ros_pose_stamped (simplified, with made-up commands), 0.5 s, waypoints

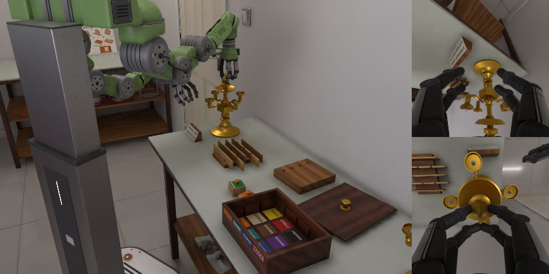R 691 -93 1052, 0 0 -100, 50 87 0, 24, tips 18 -20 146, 18 19 146, -18 6 142, -18 -6 142. L 614 88 937, 8 -55 -83, 99 13 1, 58, tips 18 37 147, 18 -37 147, -18 -37 147, -18 37 147. Base. Camera -650 -1004 1495, 71 56 -42, 61 -79 -2
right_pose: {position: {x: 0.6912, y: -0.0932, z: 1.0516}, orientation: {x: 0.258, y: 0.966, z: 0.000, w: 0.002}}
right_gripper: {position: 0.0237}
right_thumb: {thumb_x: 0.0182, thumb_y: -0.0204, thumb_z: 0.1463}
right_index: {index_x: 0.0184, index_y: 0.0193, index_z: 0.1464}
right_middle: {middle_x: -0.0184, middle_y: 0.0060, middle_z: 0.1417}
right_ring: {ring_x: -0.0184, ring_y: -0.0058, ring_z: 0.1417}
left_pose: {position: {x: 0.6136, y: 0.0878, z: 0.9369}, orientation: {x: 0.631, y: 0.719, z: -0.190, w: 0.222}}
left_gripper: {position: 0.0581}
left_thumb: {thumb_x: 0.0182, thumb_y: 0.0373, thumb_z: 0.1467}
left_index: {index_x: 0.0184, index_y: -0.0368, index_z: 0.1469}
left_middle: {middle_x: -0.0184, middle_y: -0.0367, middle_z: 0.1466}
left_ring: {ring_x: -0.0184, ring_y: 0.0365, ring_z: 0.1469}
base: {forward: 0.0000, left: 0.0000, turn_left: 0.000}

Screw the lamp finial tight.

right_pose: {position: {x: 0.6727, y: -0.1013, z: 1.0523}, orientation: {x: 0.746, y: 0.666, z: 0.003, w: 0.001}}
right_gripper: {position: 0.0087}
right_thumb: {thumb_x: 0.0184, thumb_y: -0.0047, thumb_z: 0.1405}
right_index: {index_x: 0.0184, index_y: -0.0027, index_z: 0.1373}
right_middle: {middle_x: -0.0184, middle_y: -0.0014, middle_z: 0.1383}
right_ring: {ring_x: -0.0184, ring_y: 0.0020, ring_z: 0.1382}
left_pose: {position: {x: 0.6136, y: 0.0880, z: 0.9371}, orientation: {x: 0.631, y: 0.719, z: -0.189, w: 0.222}}
left_gripper: {position: 0.0582}
left_index: {index_x: 0.0184, index_y: -0.0366, index_z: 0.1469}
left_middle: {middle_x: -0.0184, middle_y: -0.0365, middle_z: 0.1468}
left_ring: {ring_x: -0.0184, ring_y: 0.0369, ring_z: 0.1470}
base: {forward: -0.0001, left: 0.0000, turn_left: 0.000}
